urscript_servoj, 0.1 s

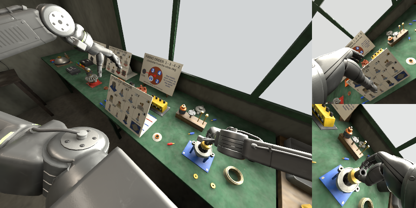R joints 95 24 -111 120 44 -70 95, 451 7 192, 0 0 -100, 96 27 0, 16, tips 13 26 104, 21 54 105, 5 56 105, -9 36 47, -18 35 43. L joints 57 130 -41 118 119 -62 0, 313 475 449, 0 0 -100, -100 0 0, 81, tips 13 10 103, 18 -89 104, 3 -90 105, -11 -90 102, -24 -88 86. Torso joints 751. Base. Camera 115 54 664, 55 45 -70, 64 -77 0
servoj([1.6506, 0.4155, -1.9334, 2.0981, 0.7760, -1.2258, 1.6506]) # right
rq_move(203) # right
set_thumb([0.013, 0.026, 0.104]) # right
set_index([0.021, 0.054, 0.105]) # right
set_middle([0.005, 0.056, 0.105]) # right
set_ring([-0.009, 0.036, 0.047]) # right
set_little([-0.018, 0.035, 0.043]) # right
servoj([1.0014, 2.2631, -0.7141, 2.0611, 2.0769, -1.0856, -0.0069]) # left
rq_move(0) # left
set_thumb([0.013, 0.010, 0.103]) # left
set_index([0.018, -0.089, 0.104]) # left
set_middle([0.003, -0.090, 0.105]) # left
set_ring([-0.011, -0.090, 0.102]) # left
set_little([-0.024, -0.088, 0.086]) # left
set_torso([0.751])
set_base([0.000, 0.000, 0.0000])

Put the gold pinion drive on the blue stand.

servoj([1.5943, 0.4045, -1.9645, 2.0874, 0.6819, -1.2267, 1.6881]) # right
rq_move(251) # right
set_thumb([0.015, 0.052, 0.092]) # right
set_index([0.018, 0.041, 0.100]) # right
set_middle([0.005, 0.042, 0.099]) # right
set_ring([-0.009, 0.035, 0.047]) # right
